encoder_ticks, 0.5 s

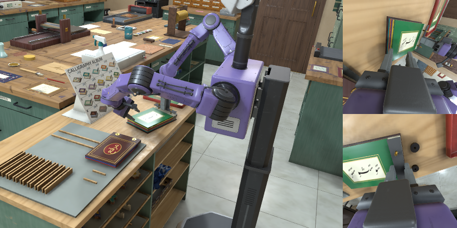R joints 137 28 19 117 -47 -45 79, 437 -226 858, 0 1 -100, -34 -94 -1, 27. L joints 107 18 42 77 17 -62 1, 520 1 888, -26 -70 -67, -23 -62 75, 38. Torso joints 730. Base. Camera -96 1331 1614, 27 -86 -44, -94 -34 8
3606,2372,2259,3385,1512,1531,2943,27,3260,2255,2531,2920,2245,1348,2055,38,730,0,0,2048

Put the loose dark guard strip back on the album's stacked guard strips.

3616,2370,2257,3390,1514,1530,2944,17,3260,2255,2531,2920,2245,1348,2056,38,729,0,0,2048
